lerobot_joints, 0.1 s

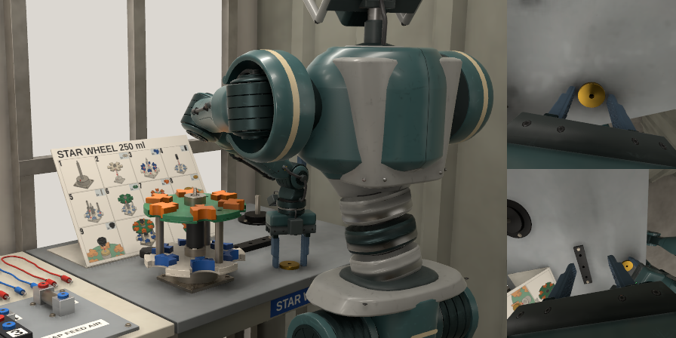R joints 86 36 -91 81 -93 87 122, 540 -196 182, 0 0 -100, -97 -23 0, 59. L joints 82 -10 -121 72 -88 60 -115, 397 -96 14, 0 1 -100, -31 -95 -1, 59. Torso joints 489. Base. Camera -879 831 527, 83 -53 -18, -54 -84 1
{"right_j1.pos": 86.4, "right_j2.pos": 35.6, "right_j3.pos": -90.6, "right_j4.pos": 80.6, "right_j5.pos": -92.7, "right_j6.pos": 86.8, "right_j7.pos": 121.9, "right_grip.pos": 53, "left_j1.pos": 82.5, "left_j2.pos": -10.3, "left_j3.pos": -121.3, "left_j4.pos": 71.7, "left_j5.pos": -87.7, "left_j6.pos": 59.7, "left_j7.pos": -114.6, "left_grip.pos": 53, "t1.pos": 489.3, "forward.pos": 0.0, "left.pos": 0.0, "turn_left.pos": 0.0}

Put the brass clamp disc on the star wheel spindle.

{"right_j1.pos": 86.4, "right_j2.pos": 35.6, "right_j3.pos": -90.6, "right_j4.pos": 80.5, "right_j5.pos": -92.7, "right_j6.pos": 86.8, "right_j7.pos": 121.9, "right_grip.pos": 53, "left_j1.pos": 82.6, "left_j2.pos": -10.3, "left_j3.pos": -121.3, "left_j4.pos": 71.7, "left_j5.pos": -87.6, "left_j6.pos": 59.8, "left_j7.pos": -114.6, "left_grip.pos": 33, "t1.pos": 489.3, "forward.pos": 0.0, "left.pos": 0.1, "turn_left.pos": 0.0}
